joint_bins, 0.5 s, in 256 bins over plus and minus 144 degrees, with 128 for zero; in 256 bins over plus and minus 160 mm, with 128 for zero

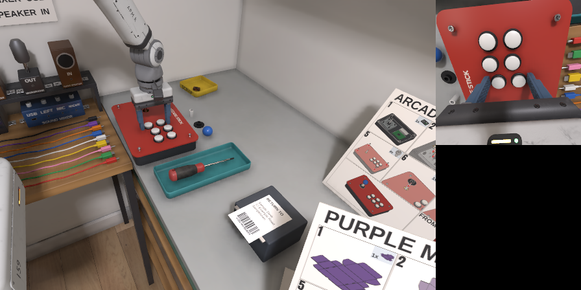R joints -38 50 97 1 33 -53, 506 347 60, 0 1 -100, -100 0 0, 72. Torso joints 570. Base. Camera 319 -346 554, 40 66 -63, 88 -48 6

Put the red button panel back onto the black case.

128 126 129 127 129 128 200 128 128 128 128
